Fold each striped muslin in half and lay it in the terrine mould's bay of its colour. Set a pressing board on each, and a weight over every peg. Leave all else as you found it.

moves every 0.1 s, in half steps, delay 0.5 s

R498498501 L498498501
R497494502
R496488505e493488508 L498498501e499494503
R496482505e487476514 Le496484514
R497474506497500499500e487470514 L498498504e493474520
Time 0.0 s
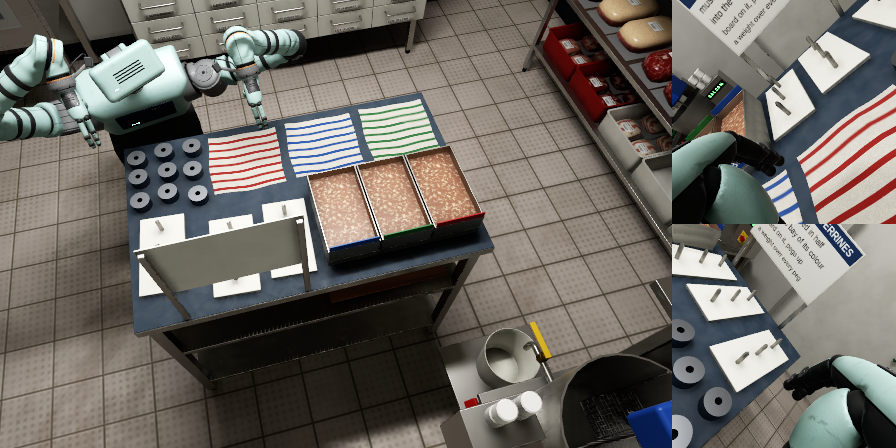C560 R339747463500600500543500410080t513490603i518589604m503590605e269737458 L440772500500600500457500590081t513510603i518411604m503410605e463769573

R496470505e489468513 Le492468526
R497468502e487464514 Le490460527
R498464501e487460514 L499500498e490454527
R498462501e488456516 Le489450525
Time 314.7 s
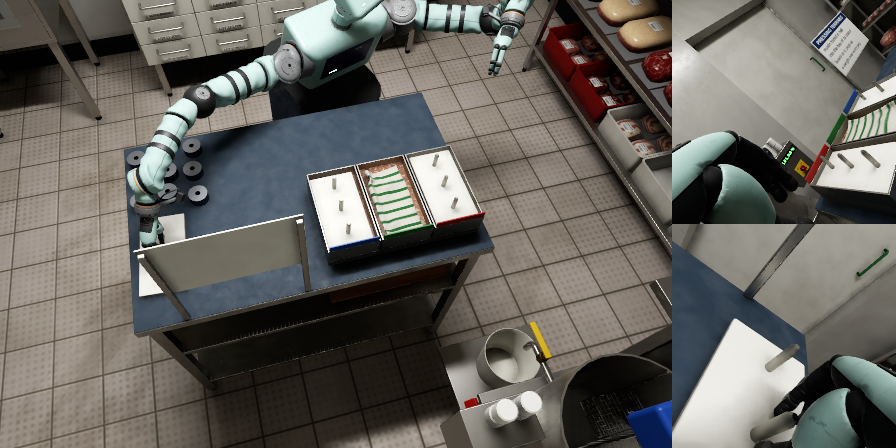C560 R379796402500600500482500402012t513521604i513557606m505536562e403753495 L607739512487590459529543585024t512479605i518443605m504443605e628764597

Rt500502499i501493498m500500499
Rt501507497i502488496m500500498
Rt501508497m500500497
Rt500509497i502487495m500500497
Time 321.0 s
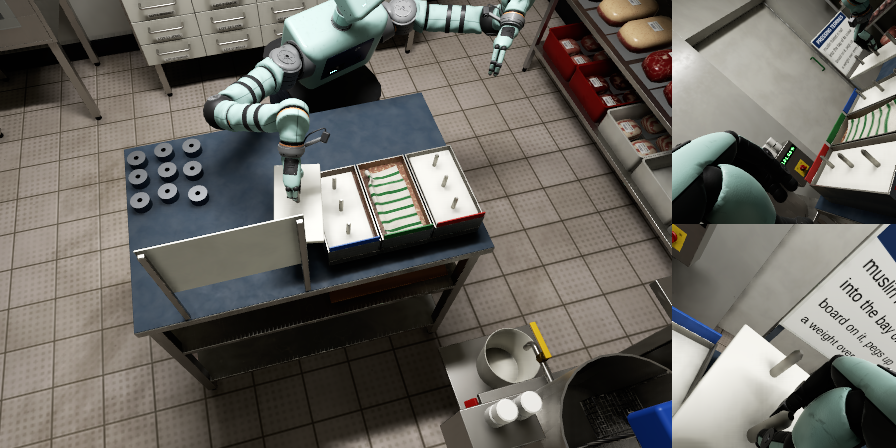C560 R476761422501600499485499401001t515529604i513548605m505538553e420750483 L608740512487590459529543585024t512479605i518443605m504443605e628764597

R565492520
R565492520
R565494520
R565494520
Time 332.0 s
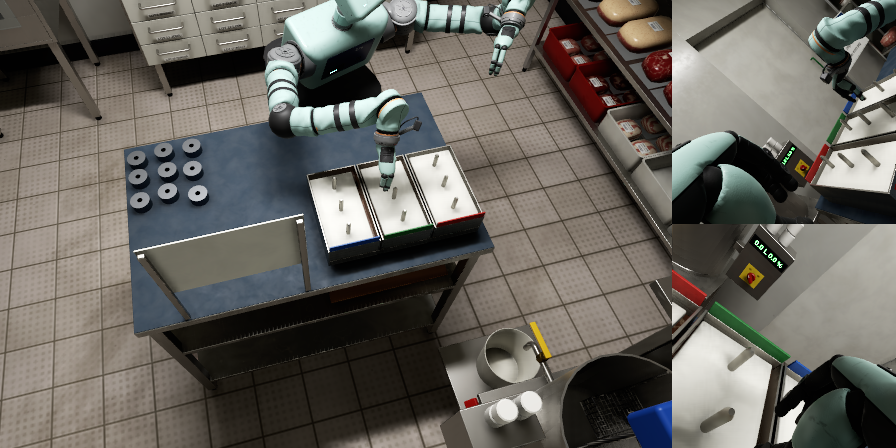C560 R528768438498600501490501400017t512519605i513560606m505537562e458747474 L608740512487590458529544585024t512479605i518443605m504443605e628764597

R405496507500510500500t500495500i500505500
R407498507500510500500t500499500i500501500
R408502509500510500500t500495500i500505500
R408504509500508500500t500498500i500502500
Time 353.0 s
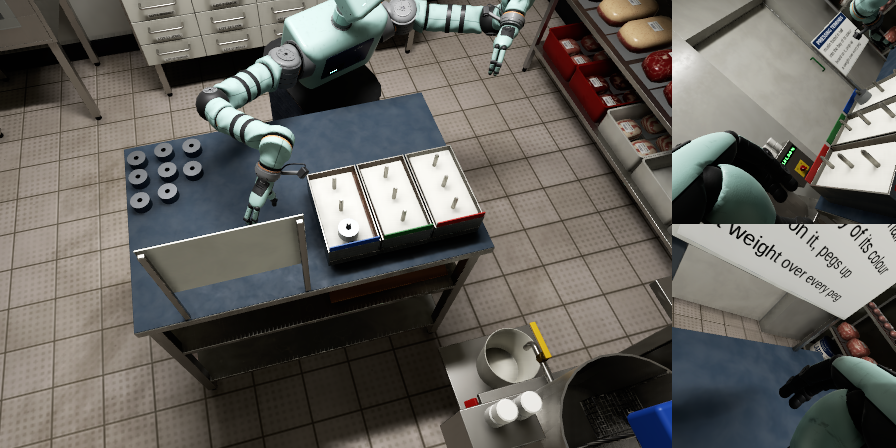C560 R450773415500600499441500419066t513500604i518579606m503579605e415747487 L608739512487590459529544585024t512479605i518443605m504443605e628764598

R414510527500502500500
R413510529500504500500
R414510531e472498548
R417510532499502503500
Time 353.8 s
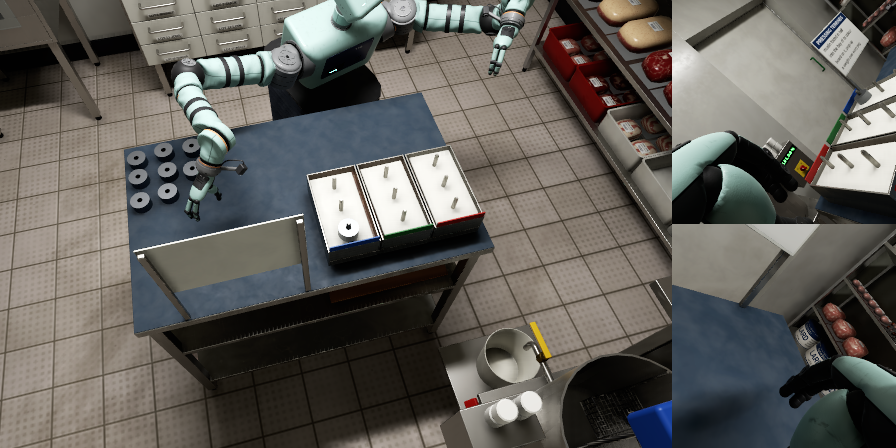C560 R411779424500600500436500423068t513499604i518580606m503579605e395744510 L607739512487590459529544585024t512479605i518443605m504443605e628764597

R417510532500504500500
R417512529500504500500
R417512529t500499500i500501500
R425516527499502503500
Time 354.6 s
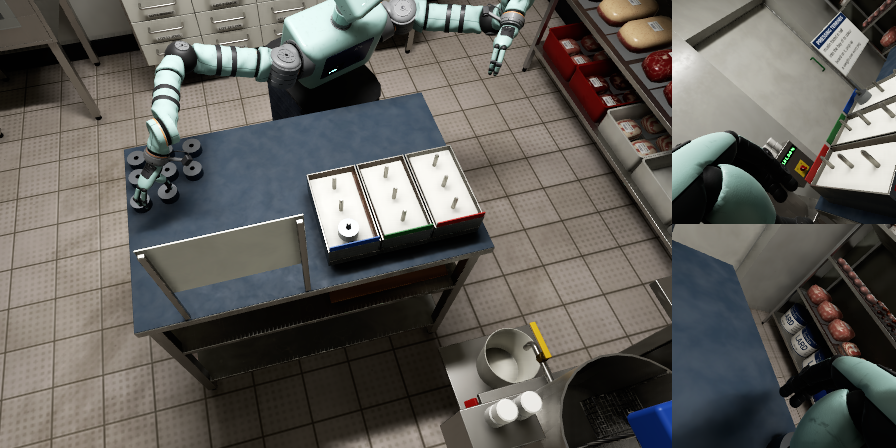C560 R370787438501600499433500426069t513498604i518580606m503580605e387745531 L607739512487590459529544585024t512479605i518443605m504443605e628764597

R485530506i500499500m501499500
R495526503t500506501i500498501m501498500
R499520503t500501500i500501500m501500500
R502512503i500500499m500499500
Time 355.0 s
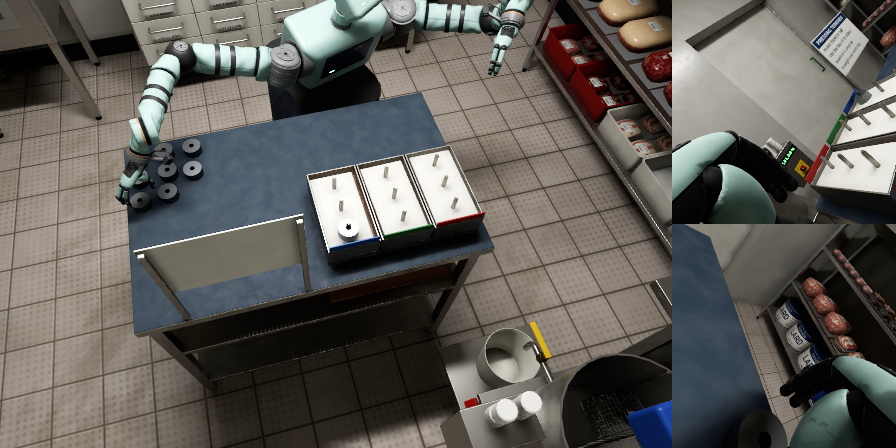C560 R359792441500600500432500427070t513498604i518581606m503580605e385747533 L607739512487590459529544585024t512479605i518443605m504443605e628764597

R502506503
R499500503
hold
hold
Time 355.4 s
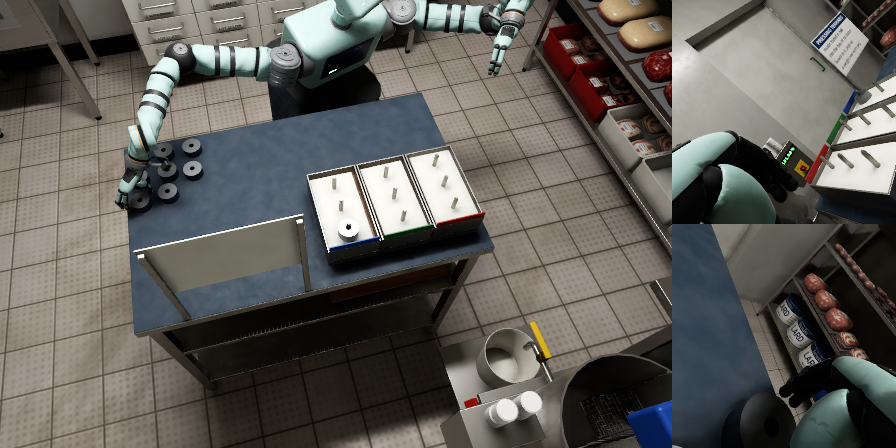C560 R357800442500600500432500427065t513501605i518579606m504579605e385749533 L607739512487590459529544585024t512479605i518443605m504443605e628764597

hold
Rm500501500
hold
R503494501
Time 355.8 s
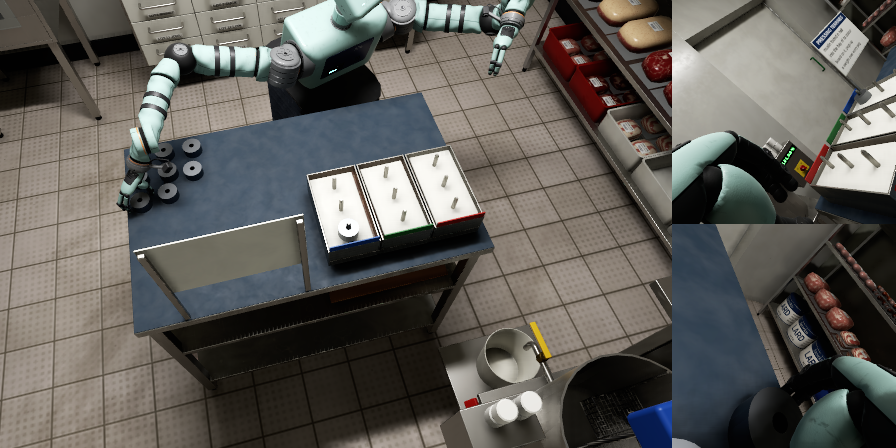C560 R357801442500600500432500427067t513500604i518579605m504579605e385749533 L607739512487590459529543585024t512479605i518443605m504443605e628764597

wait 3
Rt500506500i500492501m500495500
Rt500511500i500487501m500489500
Rt500512500i500487500m500488500
Rt500511500i500490500m500488500
Rt500504500i500498500m500500499
Rt501517499i499491499m500498499
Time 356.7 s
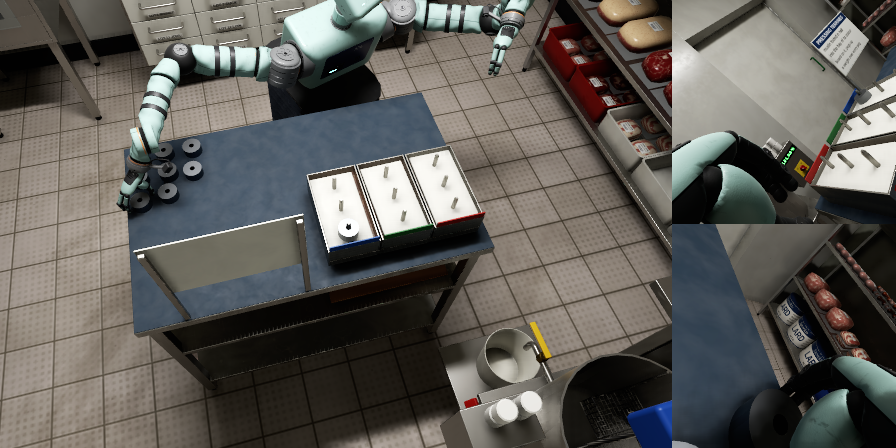C560 R357801442500600500432500427064t513501605i518578605m504578605e385749533 L607739512487590459529543585024t512479605i518443605m504443605e628764597

Rt502528495i499484497m500494498
Rt502530494i499481497m500492498
Rt503531493i500479496m500489498
R499496503
Ri499479496
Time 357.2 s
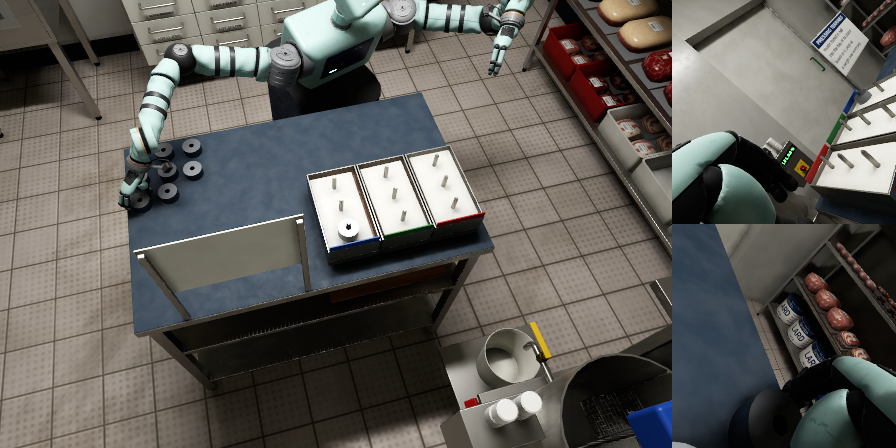C560 R357801442500600500432500427049t512508605i518570606m504570605e385749533 L607739512487590459529544585024t512479605i518443605m504443605e628764597

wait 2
R499494503
R501488502
R502480503
R504474502
R508468502
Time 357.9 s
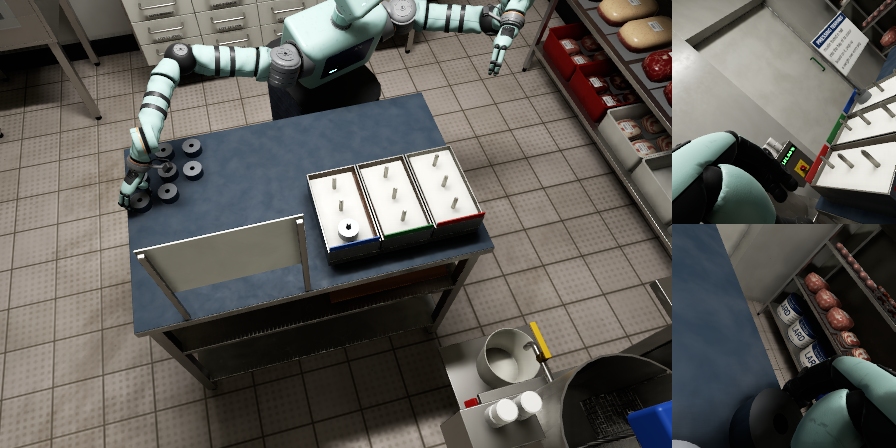C560 R357801442500600500432500427047t513509605i518570605m503569605e385749533 L607739512487590459529543585024t512479605i518443605m504443605e628764597

R517460497500498500500
R528458493500494500500e502498492
R541464488498492501500e501502490
R555468482498492501500
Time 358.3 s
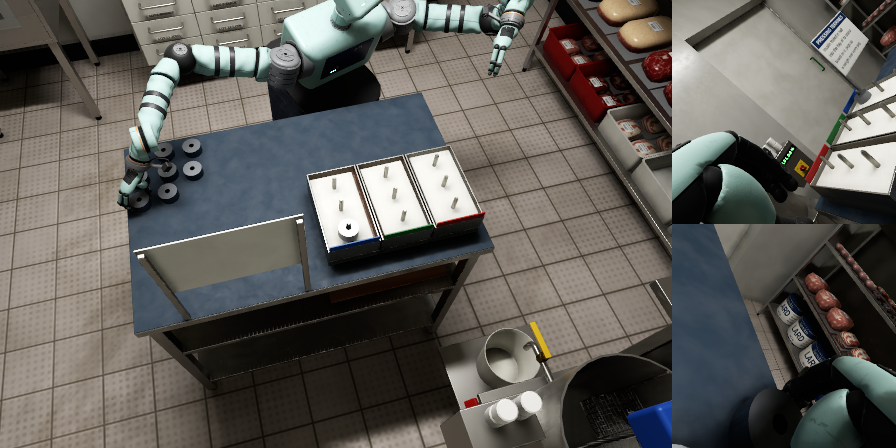C560 R357799442500600500432500427047t513509605i518570605m503569605e385749533 L607739512487590459529543585024t512479605i518443605m504443605e628764597

R566472478500490500500
R575474473500488500500
R578476471500486500500
R579478473500486500500
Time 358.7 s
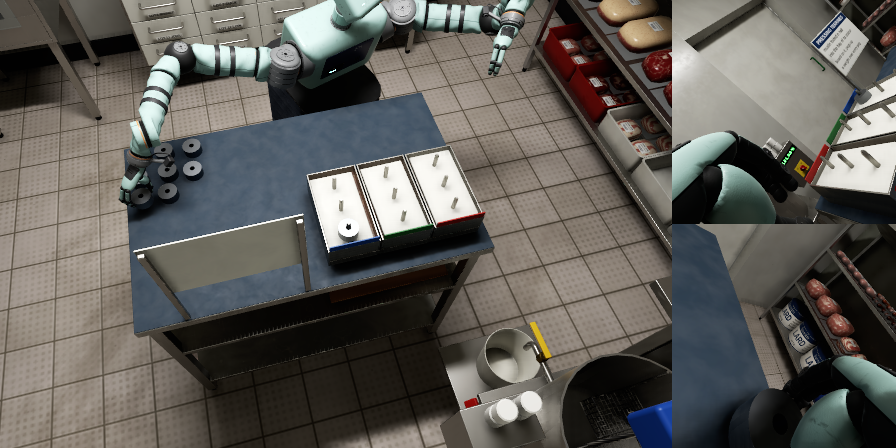C560 R363792440500600499435499424047t513509605i518570605m503569605e385748533 L607739512487590459529543585024t512479605i518443605m504443605e628764597

R579478473499488498500
R579476473499488498500e511504459
R579476473500486500500
R579476473500486500500
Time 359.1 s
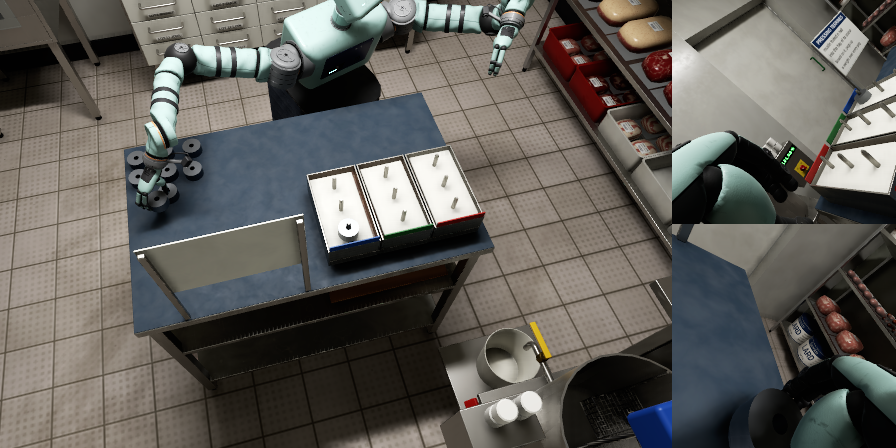C560 R379787433499600500442499419047t513509605i518570605m503569605e387745528 L607739512487590459529543585024t512479605i518443605m504443605e628764597

R582476474500486500500
R580476475499486498500
R578476476499486498500
R579478477500484500500
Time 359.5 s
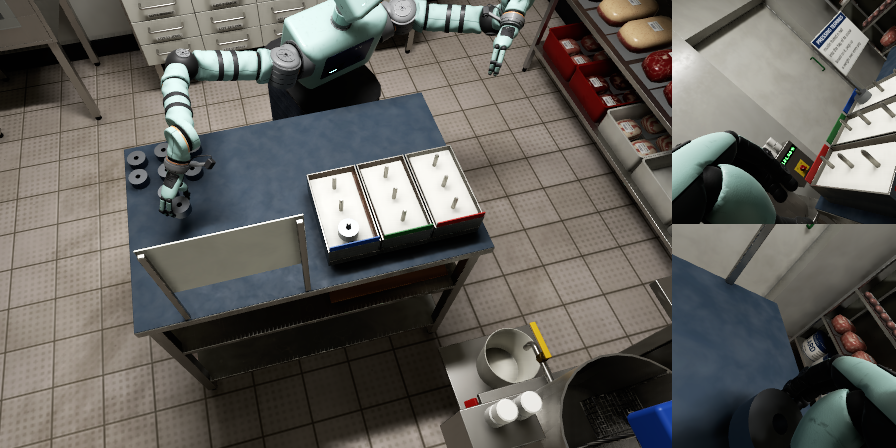C560 R394784427500600500449500414047t513509605i518570605m503569605e389745523 L607739512487590459529543585024t512479605i518443605m504443605e628764597

R580478482500482500500
R583476487500480500500
R583476492499478498500
R582478494499474498500t501531492
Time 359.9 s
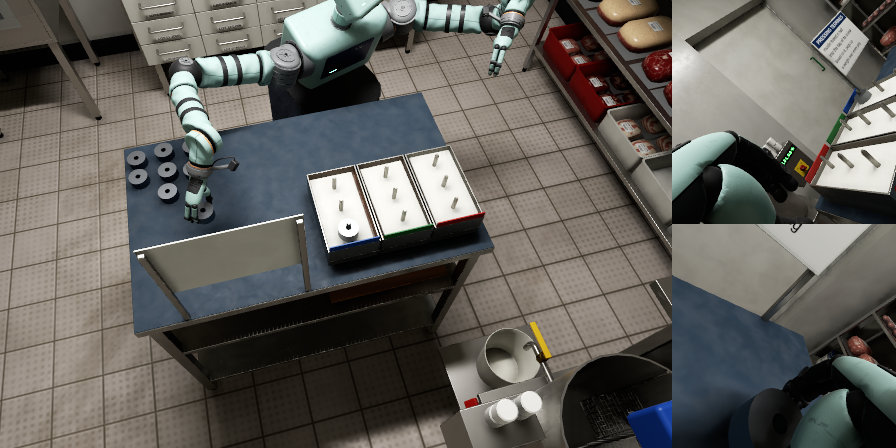C560 R412781421500600500458500409047t513509605i518570605m503569605e393745513 L607740512487590459529543585024t512479605i518443605m504443605e628764598

R583478496497474499500
R584478498498474501500
R584478498500472500500
R582478499499472498500
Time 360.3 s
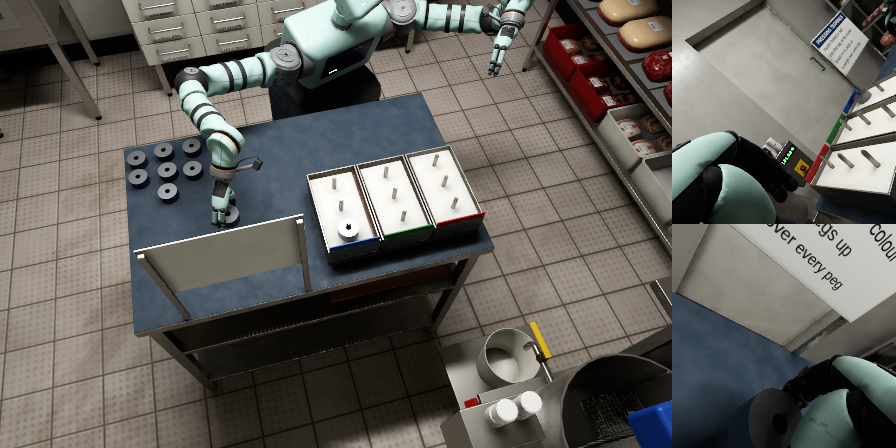C560 R432777416500600500474500403047t513509605i518570605m503569605e400746502 L607740512487590459529543585024t512479605i518443605m504443605e628764598

R582478499499472498500
R584478498500472500500
R585478499500474500500e549496465
R583480500499474498500
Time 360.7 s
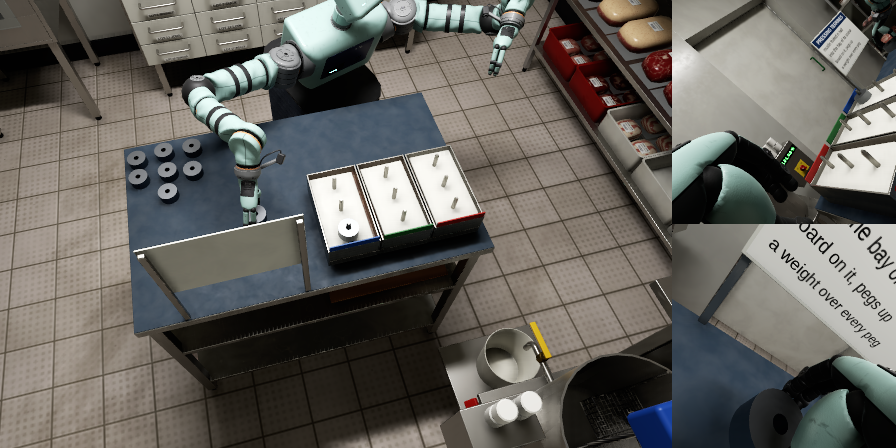C560 R451773414500600500495500400047t512509605i518570605m503569605e406746495 L607739512487590459529543585024t512479605i518443605m504443605e628764598

R582480501499472498500
R581484504500472500500
R580486507500474500500
R578490508499474498500
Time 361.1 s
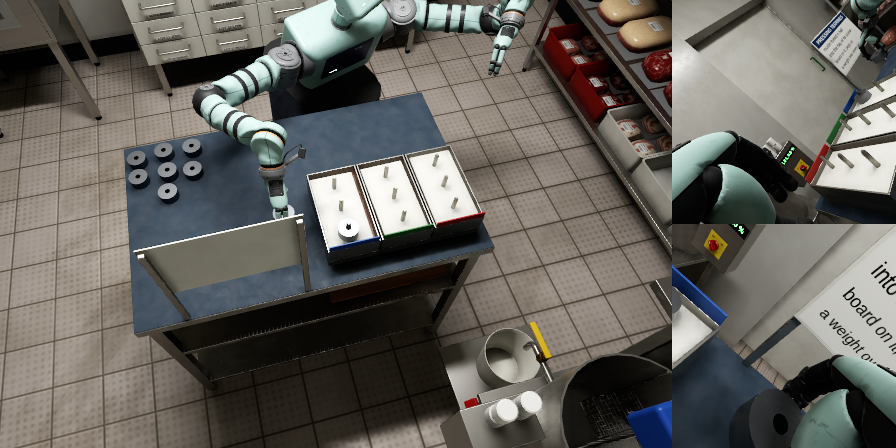C560 R470770413500600500516500401047t512509605i518570605m503569605e415746487 L607740512487590459529543585024t512479605i518443605m504443605e628764598

R579492510499472498500
R579492510499472498500
R578492511497474499500
R577492513497474499500
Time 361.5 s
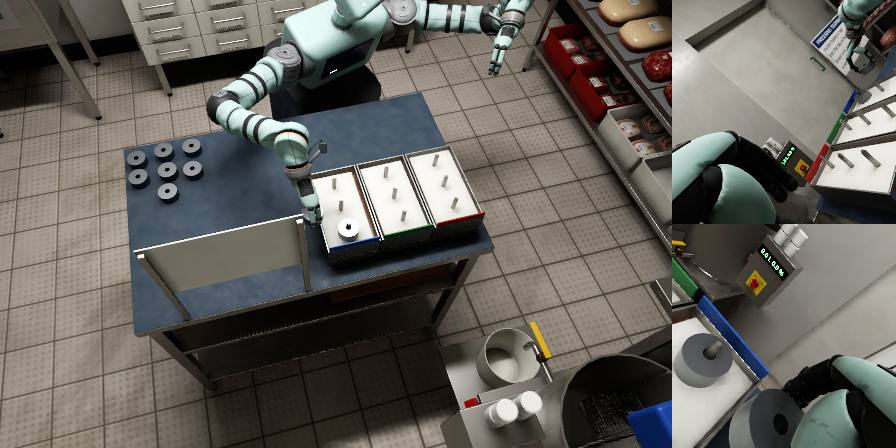C560 R486768413500600500534501406047t512509605i518570605m503569605e423746483 L608740512487590459529543585024t512479605i518443605m504443605e628764598

R577494513500474500500
R574494513500476500500e568504486
R571494512499478498500e566502490
R563494510499480498500e562502495
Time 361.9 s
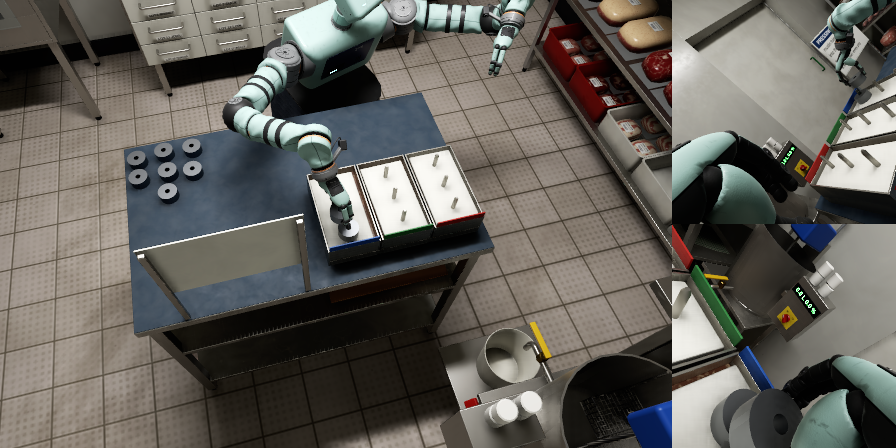C560 R506768414500600500555500417047t512509605i518570605m503569605e437747477 L608740512487590459529543585024t512479605i518443605m504443605e628764598

R557494511499482498500
R552496514499486498500
R548500511500490500500
R543498507500492500500
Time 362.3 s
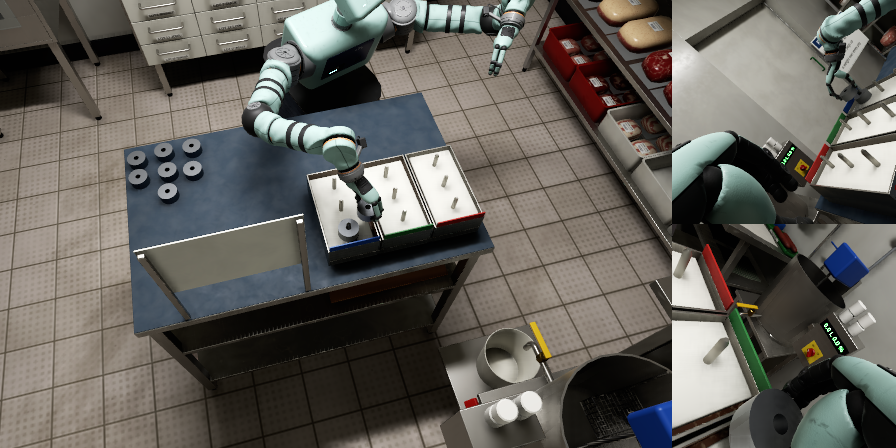C560 R524768416500600500570500429047t512509605i518570605m503569605e450747474 L608740512487590459529543585024t512479605i518443605m504443605e628764597

R537498509499492498500
R528496509499494498500
R521494509499496498500
R513494506500496500500
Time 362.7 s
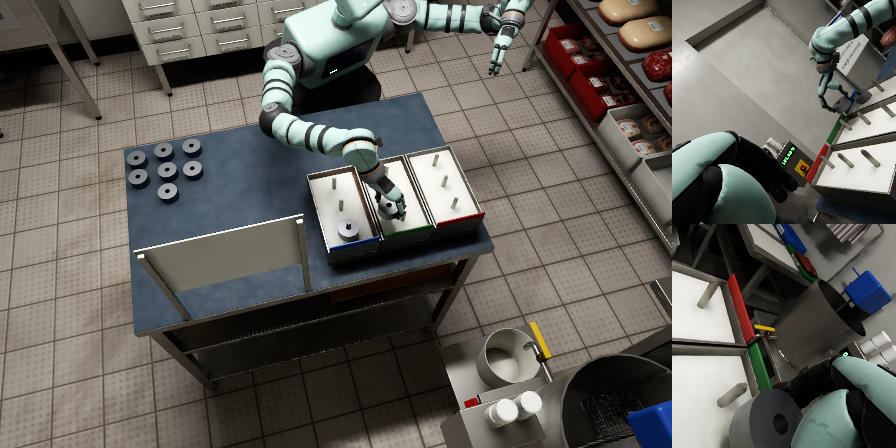C560 R535768418500600500577500437047t512509605i518570605m503569605e458748473 L608739512487590458529544585024t512479605i518443605m504443605e628764598

R507496505
hold
R498494504499500498500
hold
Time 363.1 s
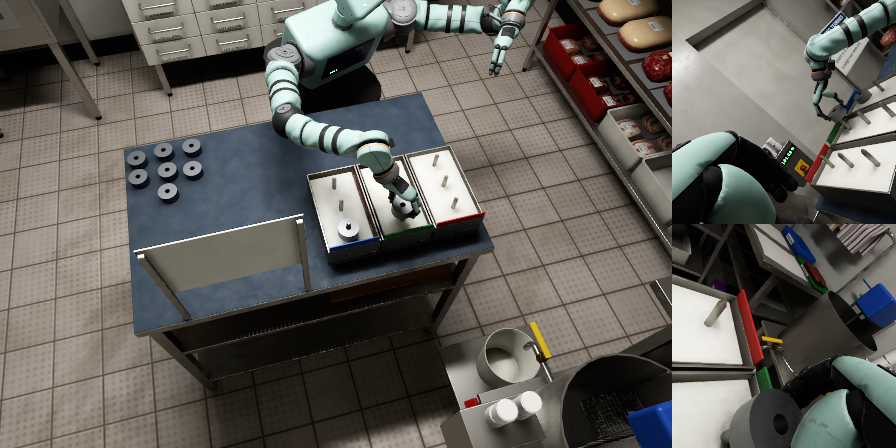C560 R544769419501600500581500441047t512509605i518570605m503569605e468748474 L608740512487590459529544585024t512479605i518443605m504443605e628764598

hold
hold
hold
R494494506
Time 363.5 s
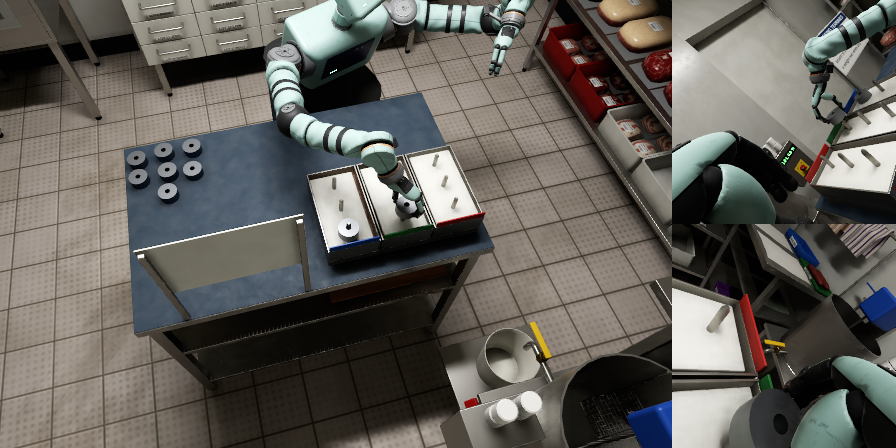C560 R545769419501600500581500442047t512509605i518570605m503569605e469749474 L608740512487590459529544585024t512479605i518443605m504443605e628764598

Rt503531493m501490498
hold
hold
hold
R498494504
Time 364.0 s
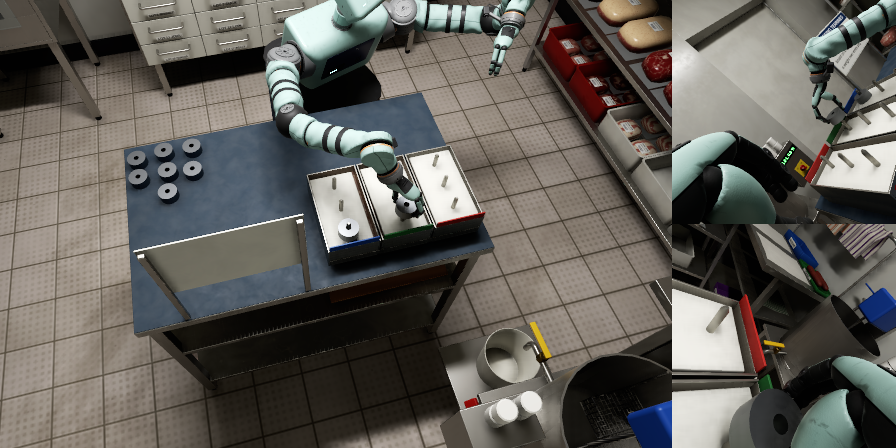C560 R545769419501600500582500442047t512509605i518570605m503569605e469749474 L608740512487590459529544585024t512479605i518443605m504443605e628764598

R498496504
R499500503
R500502504
R499502505
R498502504
R498504504
